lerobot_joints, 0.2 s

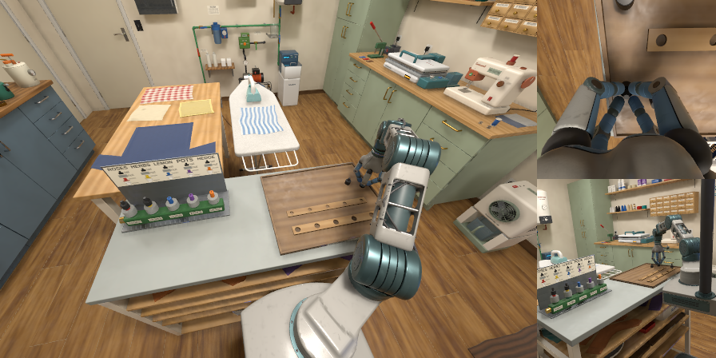R joints 65 -30 47 68 -1 65 -78, 533 -431 44, 1 0 -100, 73 69 1, 16, tips 0 -17 158, 18 0 158, 0 18 158, -18 0 158. Torso joints 591. Base. Head -13 46. Camera 19 145 705, 68 -16 -72, -23 -97 0
{"j1.pos": 65.0, "j2.pos": -29.8, "j3.pos": 47.0, "j4.pos": 68.3, "j5.pos": -0.9, "j6.pos": 64.6, "j7.pos": -77.8, "grip.pos": 10, "thumb_x.pos": 0.0, "thumb_y.pos": -17.4, "thumb_z.pos": 157.6, "index_x.pos": 17.7, "index_y.pos": 0.0, "index_z.pos": 157.8, "middle_x.pos": 0.0, "middle_y.pos": 18.0, "middle_z.pos": 158.0, "ring_x.pos": -18.4, "ring_y.pos": 0.0, "ring_z.pos": 157.6, "t1.pos": 591.0, "forward.pos": 0.0, "left.pos": 0.0, "turn_left.pos": 0.0, "pan.pos": -13.1, "tilt.pos": 45.8}

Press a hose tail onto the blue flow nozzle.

{"j1.pos": 65.0, "j2.pos": -29.8, "j3.pos": 47.0, "j4.pos": 68.3, "j5.pos": -0.9, "j6.pos": 64.6, "j7.pos": -77.8, "grip.pos": 5, "thumb_x.pos": 0.0, "thumb_y.pos": -12.4, "thumb_z.pos": 157.6, "index_x.pos": 11.7, "index_y.pos": 0.0, "index_z.pos": 157.8, "middle_x.pos": 0.0, "middle_y.pos": 12.0, "middle_z.pos": 158.0, "ring_x.pos": -13.4, "ring_y.pos": 0.0, "ring_z.pos": 157.6, "t1.pos": 591.0, "forward.pos": -0.1, "left.pos": 0.0, "turn_left.pos": 0.0, "pan.pos": -13.1, "tilt.pos": 45.8}
